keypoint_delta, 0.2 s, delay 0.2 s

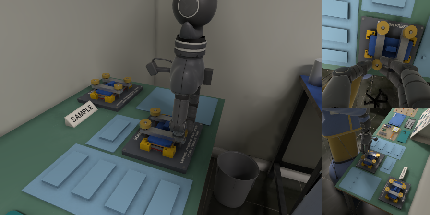R 59 286 401, 0 100 -1, 28 1 96, 17, tips 0 -21 176, 15 18 177, -15 19 178. Camera 1157, 2 50 87, 100 -4 0

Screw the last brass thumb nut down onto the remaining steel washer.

R498500501490500525509500475t500511496i500493497m500491497
